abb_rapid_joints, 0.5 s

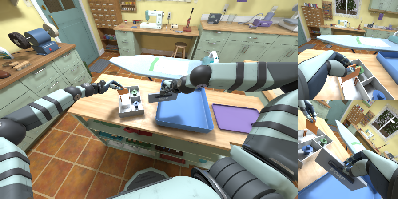R joints 143 48 49 127 54 15 -9, 500 -196 999, 14 17 -98, 99 -10 12, 7, tips 12 34 104, 18 54 107, 3 54 106, -8 34 55. L joints 97 35 70 76 13 -14 -20, 649 44 957, -9 -81 -58, -99 10 1, 0, tips 13 -35 104, 18 -48 105, 3 -48 104, -8 -34 56. Torso joints 677. Base. Head -14 49. Camera 131 -19 1407, 63 -16 -76, -24 -97 0
T_ROB_R: MoveAbsJ [142.8,48.5,49.1,127.0,53.6,14.7,-8.8], vmax, fine, tool0;
T_ROB_R: g_MoveTo 7.3;
T_ROB_R: Set_thumb [12.4,34.2,104.4];
T_ROB_R: Set_index [18.0,54.2,106.7];
T_ROB_R: Set_middle [2.5,54.0,106.1];
T_ROB_R: Set_ring [-8.3,34.2,55.4];
T_ROB_L: MoveAbsJ [97.4,34.5,70.1,76.2,12.8,-14.4,-19.7], vmax, fine, tool0;
T_ROB_L: g_MoveTo 0.0;
T_ROB_L: Set_thumb [13.0,-35.2,104.4];
T_ROB_L: Set_index [18.3,-47.6,104.7];
T_ROB_L: Set_middle [3.1,-47.5,103.5];
T_ROB_L: Set_ring [-8.4,-34.0,56.0];
Set_torso [677.0];
Set_base [0.0,0.0,0.0];
Set_head [-14.0,49.1];

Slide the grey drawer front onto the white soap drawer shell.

T_ROB_R: MoveAbsJ [142.9,48.5,49.1,127.0,53.7,14.6,-8.7], vmax, fine, tool0;
T_ROB_R: g_MoveTo 0.0;
T_ROB_R: Set_thumb [11.9,47.3,99.5];
T_ROB_R: Set_index [18.3,47.1,104.3];
T_ROB_R: Set_middle [3.0,48.0,104.6];
T_ROB_R: Set_ring [-8.3,34.4,55.5];
T_ROB_L: MoveAbsJ [96.0,34.4,69.8,75.8,11.6,-14.2,-20.2], vmax, fine, tool0;
T_ROB_L: g_MoveTo 0.3;
T_ROB_L: Set_thumb [12.6,-44.6,101.1];
T_ROB_L: Set_index [17.8,-42.2,102.7];
T_ROB_L: Set_middle [3.4,-44.9,102.0];
Set_base [-0.1,0.0,0.0];
Set_head [-13.9,49.0];
